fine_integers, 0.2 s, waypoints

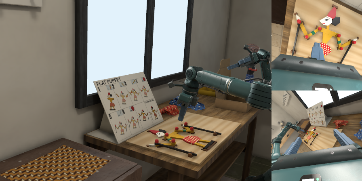R 348 -213 319, 68 67 -29, 55 -73 -40, 110. L 499 347 129, 22 -2 -97, -6 -100 1, 0. Base. Camera 194 1544 514, 39 -89 -22, -91 -41 4
34773,-21304,31922,-20549,-3634,-12794,11000,49930,34748,12879,31056,-945,3511,0,0,0,0

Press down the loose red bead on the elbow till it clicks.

34780,-21311,31926,-20549,-3636,-12793,11000,50829,37533,10502,31341,-410,1677,0,-14,9,0
